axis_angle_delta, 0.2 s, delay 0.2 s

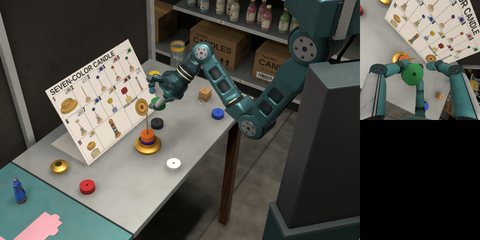R 415 334 230, 49 43 -76, 81 -54 22, 47, tips 0 -35 152, 21 12 149, -31 18 152. Base. Camera -740 526 1114, 74 -18 -64, -22 -98 1

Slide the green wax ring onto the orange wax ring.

position: 0.9 1.5 0.0; rotation: -0.90 0.44 0.00 0.5; gripper: 3.7; thumb: 0.0 0.6 -0.1; index: 0.3 0.2 0.2; middle: 0.7 -0.5 -0.2
base: 0.0 0.0 0.0
